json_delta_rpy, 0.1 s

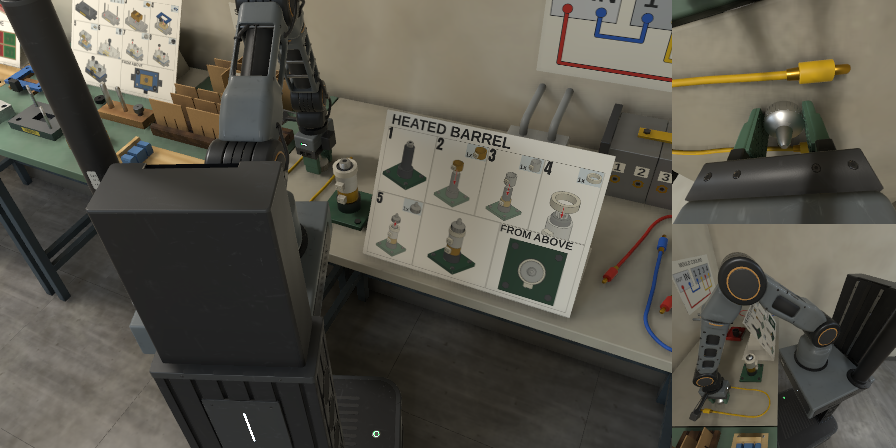R 477 -34 835, 0 -1 -100, 92 -40 0, 44. Base. Camera -715 -283 1769, 71 14 -69, 10 -99 -10

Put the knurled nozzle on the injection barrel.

{"arm": {"position": {"x": -0.1, "y": 0.1, "z": 8.5}, "grip": 0.32}}
